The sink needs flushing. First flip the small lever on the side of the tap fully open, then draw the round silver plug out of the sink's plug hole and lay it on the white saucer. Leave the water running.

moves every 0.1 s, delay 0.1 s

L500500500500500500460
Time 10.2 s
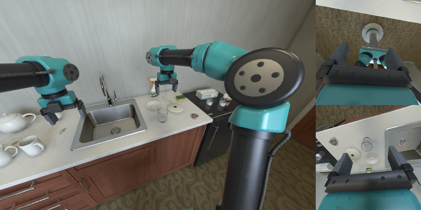C534 R513573391500600500405500470094 L410575337500600501595499531094

L494502504500498500460
L486505511501494500460
L475510519501490500460
L465514524501487500463
L458518526502485500500
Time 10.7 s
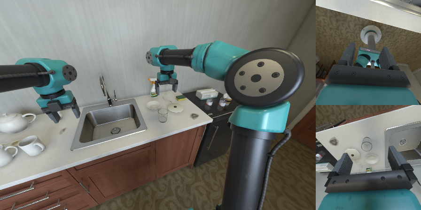C534 R513573391500600500405500470094 L403578343501600502591499541059

L455519525502484500500
L455520521502485500500
L454522519502485500500
L453522517502485501500
L452523515502485501500
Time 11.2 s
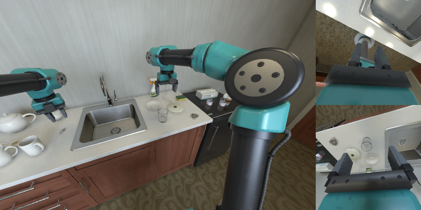C534 R513573391500600500405500470094 L379589356500600505576496565036

L451524511502485501500
L450525509501486501500
L451525507501486502500
L452526504501486502500
L452526501501487501500
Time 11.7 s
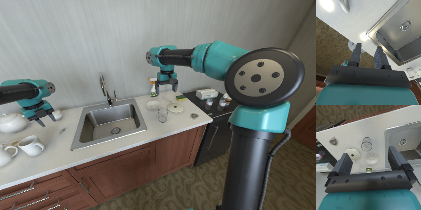C534 R513573391500600500405500470094 L352602362497600507556496583036

L451527499502487501500
L455525498501489502500
L459525498500491502500
L466524500500493501500
L471523501500495499500
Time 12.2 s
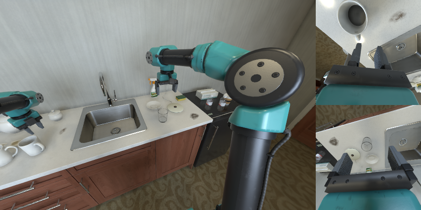C534 R513573391500600500405500470094 L328616362494600507537496593036

L477521502499498499500
L482518503
L489511502499500500500
L495505501
hold
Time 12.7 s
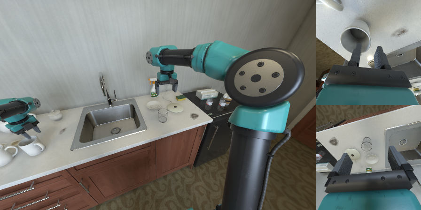C534 R513573391500600500405500470094 L318625363495600505534497594036

hold
hold
L500505501498501498500
L500510502496502496500
L499515503496502496500
L499515502498501498500
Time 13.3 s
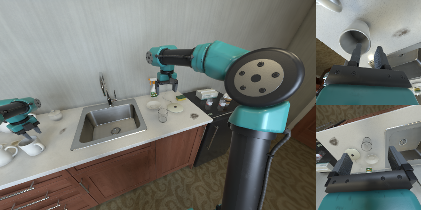C534 R513573391500600500405500470094 L318627364498600502536499593036

L500515501499500499500
L501512500
L500508500
hold
hold
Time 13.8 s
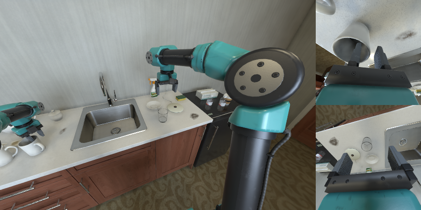C534 R513573391500600500405500470094 L318634364500600500536500593036

L500499500500500500464
hold
hold
hold
hold
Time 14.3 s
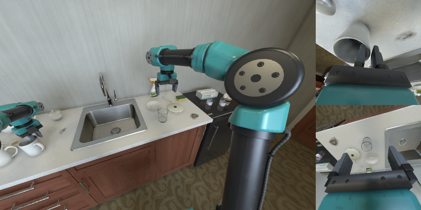C534 R513573391500600500405500470094 L318634364500600500536500593013

hold
L501500500
L501495500
L502489500
L505484500
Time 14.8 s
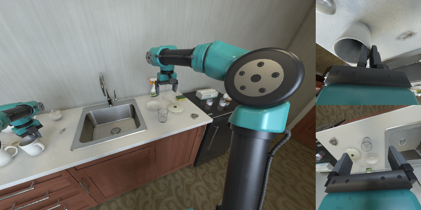C534 R513573391500600500405500470094 L318633364500600500536500593010

L508483499
L509484498
L507487498
L504493499
L502497500
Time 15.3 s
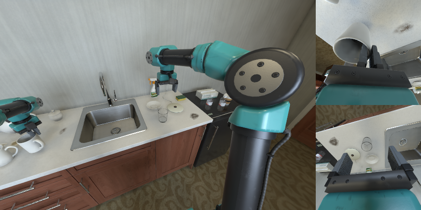C534 R513573391500600500405500470094 L322625363500600500536500593010

hold
L500499500
L500499500499501500500
L505498503498504502500
L511498506497509505500
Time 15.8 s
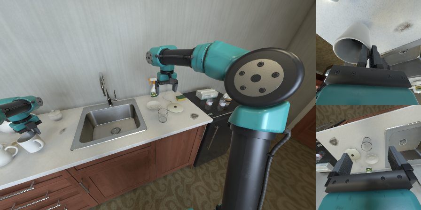C534 R513573391500600500405500470094 L322625363500600500537500593010

L518497509496514507500
L523497511495519508500
L528495515494522510500
L529495515493523511500
L531494516494524510500
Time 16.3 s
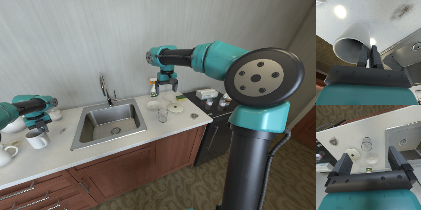C534 R513573391500600500405500470094 L332624368486599495560513579010

L531494515494524510500
L532493515494524510500
L533493516494524510500
L533493516495524510500
L534493517495525511500
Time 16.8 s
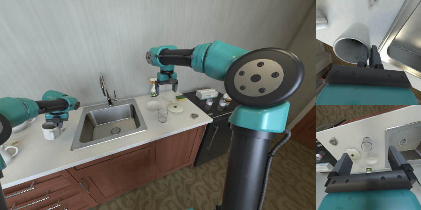C534 R513573391500600500405500470094 L350621376464593496584534542010

L534493517495524511500
L535493518495524511500
L535493518496524511500
L536493519496524511500
L536494520497523511500
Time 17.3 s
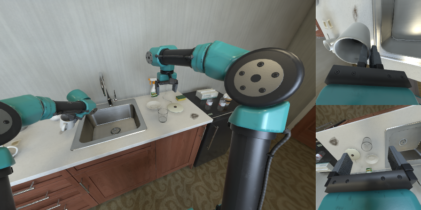C534 R513573391500600500405500470094 L369617386446584510584554498010

L538495522497524512500
L539496522497524512500
L541496523498524512500
L541497524499523512500
L543498525499523512500
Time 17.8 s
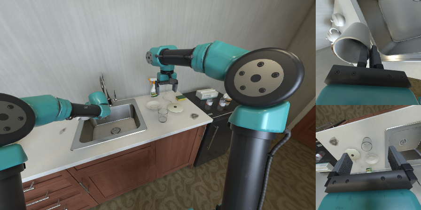C534 R513573391500600500405500470094 L390615397438572532561569461010

L545500526499524512500
L547500526500524512500
L548502528501524512500
L550503531502524512500
L547503537504523512500
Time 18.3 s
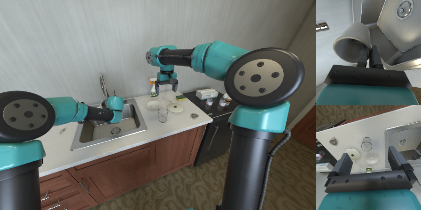C534 R513573391500600500405500470094 L415615410444559559521579442010

L544502545507521511500
L534501553510517509500
L521500559512513506500
L505499562513508504500
L491498562514504502500
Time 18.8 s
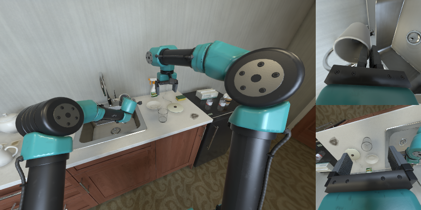C534 R513573391500600500405500470094 L437616435460540583486587452010

L479498560516501501500
L471498557517499501500
L466500551517498501500
L465502542516498502500
L470502529513499502500
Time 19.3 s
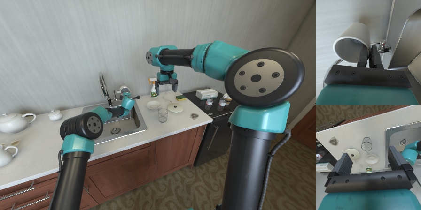C534 R513573391500600500405500470094 L428615467462516591483596476010

L478502517509499501500
L487499507
L494500502503499500500
L498498500
hold
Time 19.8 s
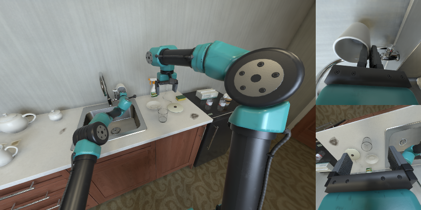C534 R513573391500600500405500470094 L419616476461503592481598489010

hold
hold
L493498505498503500500
L486497510495506500500
L483498510492508500500
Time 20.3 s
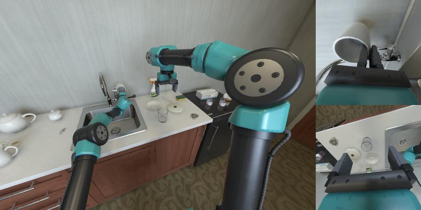C534 R513573391500600500405500470094 L417616477463505593481597487010

L487500508490509501500
L490499504491511502500
L494501503491511502500
L496506501493507502500
L499514501496503501500
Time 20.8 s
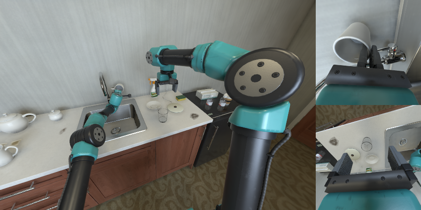C534 R513573391500600500405500470094 L412616480480521596475593474010

L499517500498500500500
L500517499498499499500
L502515497499496499500
L504513495499492499500
L509508492501488500500
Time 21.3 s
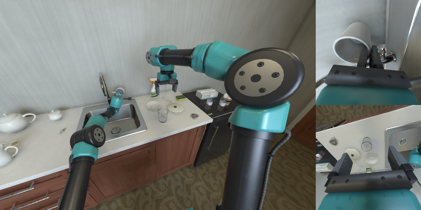C534 R513573391500600500405500470094 L412626479478526594476592469010

L510504489502485501500
L512505488504484502500
L512506488505484503500
R500500500 L511508489504487503500
L510508490503491502500
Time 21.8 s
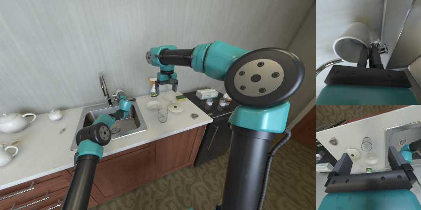C534 R513573391500600500405500470094 L416629473451520585483593468010

L507507491502494501500
L506506492501496500500
L504503495501497500500
L503504496
hold
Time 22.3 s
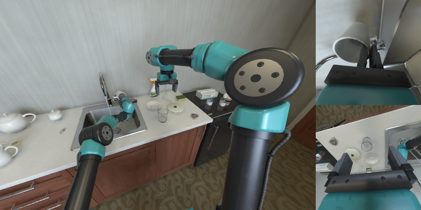C534 R513573391500600500405500470094 L418631471445516582483594470010

hold
L502503500501498499500
L501503504502497500500
L499502507502498501500
L499498507502499501500
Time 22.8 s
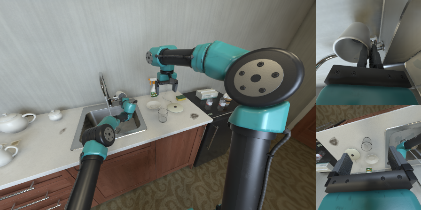C534 R513573391500600500405500470094 L418632472443514581483594471010

L500489503503500501500
L503482497502501501500
L505476490500502501500
L510477484498502500500
L517480477495504498500
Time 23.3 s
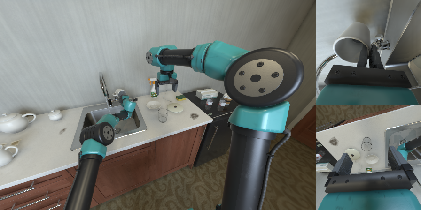C534 R513573391500600500405500470094 L419625470444513582482594472010

L524485469492505497500
L528488458489506497500
L530492450487507497500
L525493444488505496500
R499501501500501500460 L517495440489502495500
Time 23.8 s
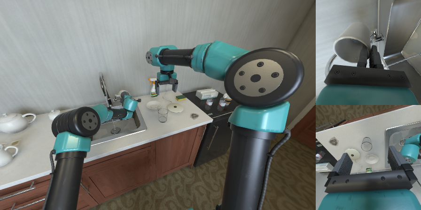C534 R513573391500600500405500470094 L432618449454531583483589457010

R491505505501505502460 L502494439490498494500
R481511510501510505460 L485494441491492492500
R470518515501515508465 L469494446493486489500
R461524520501520511500 L459494453495481488500
R457526522501523512500 L451495462498477487500
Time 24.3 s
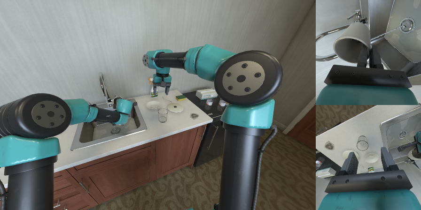C534 R504579396492600502401492487057 L425615418450551570503582442010

R457526521500524512500 L450496469499476488500
R457526520499525512500 L450497472500476488500
R457526520498525513500 L451498474501475488500
R460524518497524513500 L454499475501476488500
R461524518496524513500 L455501476501476488500
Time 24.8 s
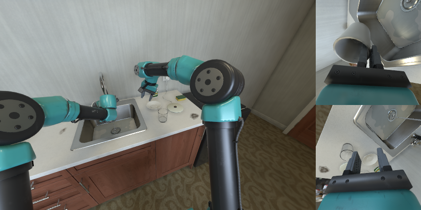C534 R481593408472596509410471531044 L399614402439566544546575452010

R461524517496524513500 L456501476502475488500
R463524517495524513500 L458503477502475489500
R465523515494523514500 L459503478503475489500
R466523515493523514500 L461505480504476489500
R467522515493523513500 L462504480504476489500
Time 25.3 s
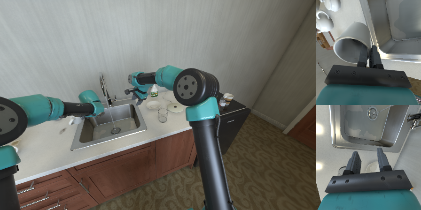C534 R461606418455588516442457569044 L376616390442579518578561484010

R468523514492523513500 L463505481504476490500
R469523513492523514500 L463505482504475490500
R472523513491522514500 L465505483504476490500
R473523513491522513500 L465505483505476490500
R474523513491521513500 L466506484505476490500
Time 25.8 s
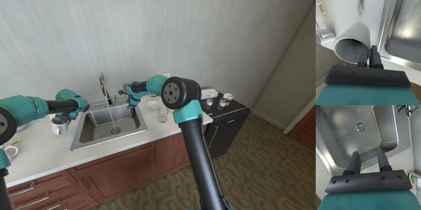C534 R445619426443578525488461591044 L356619380456590501587542526010

R473525512490521514500 L466506485505476491500
R474528512489521515500 L466506485505476491500
R474531510490520515500 L468505485505477491500
R473535510490519515500 L468505484505476490500
R473540509490517514500 L468505484505476490500
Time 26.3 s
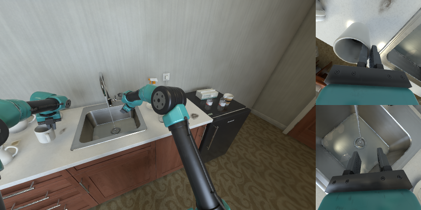C534 R430634432435567536532482593044 L337622372476597494572521566010

R475542507492514513500 L470504485505477490500
R475544505494510511500 L472504486505478491500
R477543502497506508500 L475505487505481492500
R477544500499503506500 L478509491504486494500
R476542498501500505500 L484513494503490495500
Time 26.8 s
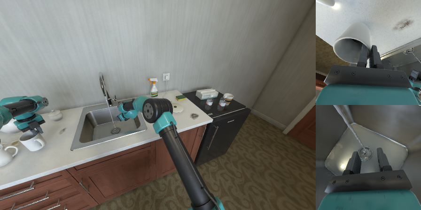C534 R417657435430558542552501585044 L322626365496600498542503591010

R475541497503499504500 L490515497
R476537497503499504500 L494513499
R482529498503500503500 L498511500
R488519499502500503500 L500508500
R494509500 L500503500
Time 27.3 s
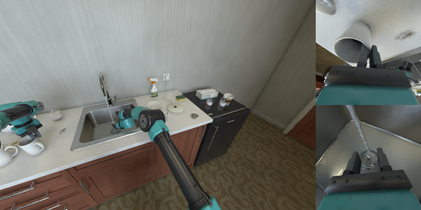C534 R405676434427551545552500585044 L318633364500600500537500593010

R498503500 L500501500
L500501500500500500500
hold
hold
hold
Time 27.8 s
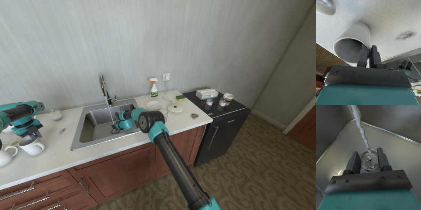C534 R404678434426550545552500586044 L318633364500600500537500593010

L500499500
hold
hold
hold
R496506500 L500500500500500500526
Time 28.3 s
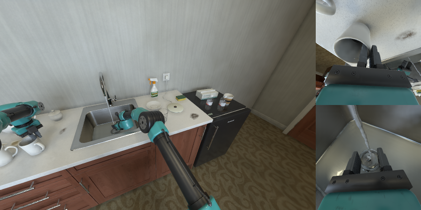C534 R404678434426550545552500586044 L318633364500600500537500593010

R492511501
R490515501500499500500
R491515501
R494515501
R497513500
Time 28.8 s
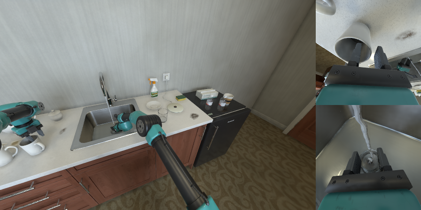C534 R400684435425550544551500586044 L318633364500600500537500593036

R500511500
R500509500
R500505500
R500502500
hold
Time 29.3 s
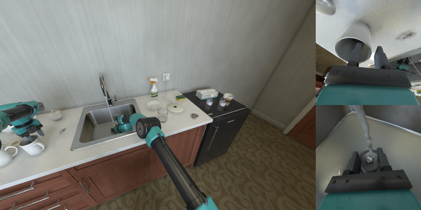C534 R400689435425550544551500586044 L318633364500600500537500593036

R500500500500500500460
R500500500500500500460
R500500500500500500460
hold
hold
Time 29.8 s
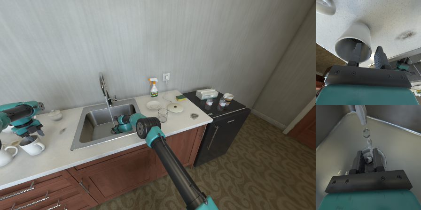C534 R400689435425550544551500586021 L318633364500600500537500593036

hold
R500499500 L500499500
R500493500 L500492500501500500500
R500485500 L500483500502500501500
R500476501 L501477499502500502500
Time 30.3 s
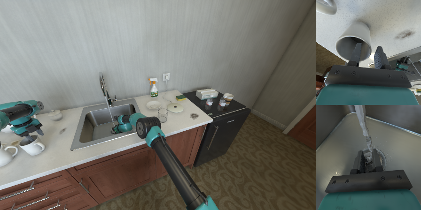C534 R400687435425550544551500586020 L318631364500600501537499593036

R502472501 L504474497502500502500
R504463501 L509470491
R506455501500500499500 L514467486501500501500
R507448501 L518465482501500502500
R508447501 L520465480501500502500
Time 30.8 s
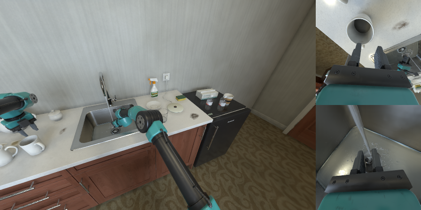C534 R402668436426550544551500586020 L322615360497600504537498593036

R511447502500501500500 L519467479501500501500
R514449503500502500500 L518471479502500501500
R520452507500502500500 L515477482
R527456513500502500500 L512483487
R535465519500503500500 L507492494
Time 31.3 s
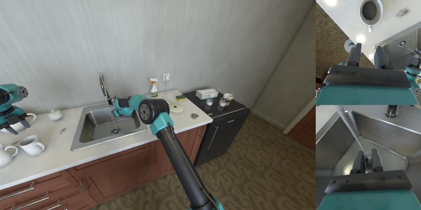C534 R410640438427551545553500585020 L332600349494600506537496593036

R540474523500504500500
R543486526499504500500
R545492527499503500500
R547497528500503500500 L500500500
R546499527500503500500
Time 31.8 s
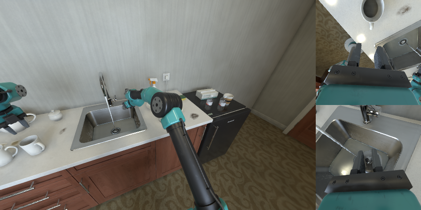C534 R433630450430551549558501582020 L333599348495600506537496593036

R548499526500503500500
R549499525500503500500
R549500523500503500500
R550500522500503500500
R550498520500503500500
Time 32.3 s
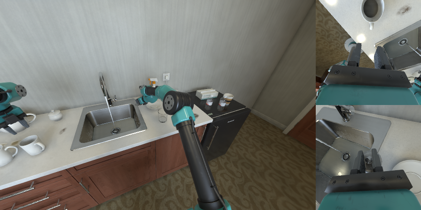C534 R460630463432551553562501578020 L333599348495600506537496593036

R551498519501503500500
R551500517501503500500
R548502516500503500500
R539508514500502500500
R528515512501501500500
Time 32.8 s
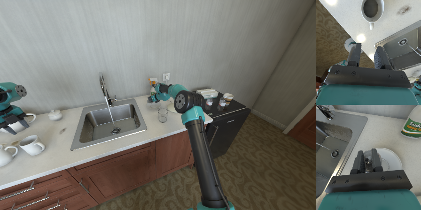C534 R487630472435550557567500575020 L333599348495600506537496593036

R513520508
R504519505
R500513502
hold
R499500500
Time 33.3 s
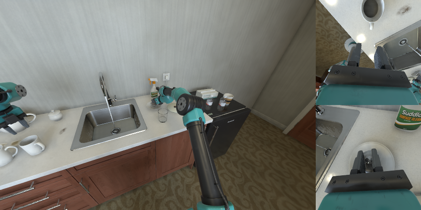C534 R492638475436550558567500574020 L333599348495600506537496593036

hold
hold
hold
hold
R500507499
